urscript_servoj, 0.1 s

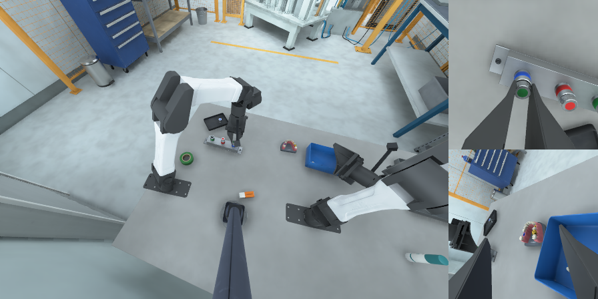R joints -55 2 140 66 18 106, 316 -359 981, 70 67 -27, 35 -64 -69, 75. L joints 41 24 88 69 90 42, 300 55 916, -1 1 -100, -2 100 1, 16. Camera -93 15 1481, 52 11 -85, 22 -98 0
servoj([-0.9568, 0.0301, 2.4515, 1.1514, 0.3069, 1.8525]) # right
rq_move(0) # right
servoj([0.7095, 0.4170, 1.5389, 1.1956, 1.5709, 0.7317]) # left
rq_move(199) # left

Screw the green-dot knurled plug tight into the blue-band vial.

servoj([0.7470, 0.4512, 1.4904, 1.2101, 1.5700, 0.3518]) # left
rq_move(233) # left
